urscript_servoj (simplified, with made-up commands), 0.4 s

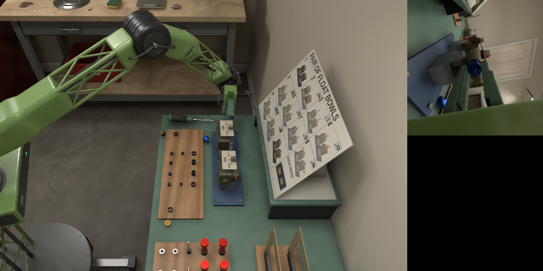R joints -16 66 73 -65 110 -130, 942 34 992, -28 -96 0, 5 -1 100, 21. Torso joints 689. Base. Camera 596 -762 1866, 19 64 -75, 96 -28 1
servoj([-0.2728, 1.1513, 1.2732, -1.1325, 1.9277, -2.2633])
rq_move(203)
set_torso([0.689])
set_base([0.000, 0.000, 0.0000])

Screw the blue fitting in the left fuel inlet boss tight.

servoj([-0.2728, 1.1506, 1.2737, -1.1309, 1.9253, -1.6762])
rq_move(217)
set_base([0.000, 0.000, -0.0003])
